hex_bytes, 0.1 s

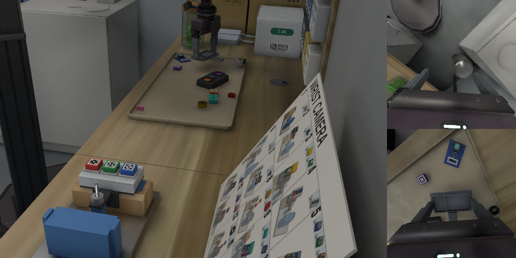R 55 436 1388, 1 100 1, 61 -1 79, 92. L -300 277 1833, 0 100 0, -47 0 88, 110. Base. Camera 1251, 2 47 88, 100 -3 0

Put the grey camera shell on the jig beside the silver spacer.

79374C7D58118038DD40C800800800800800800000800800800
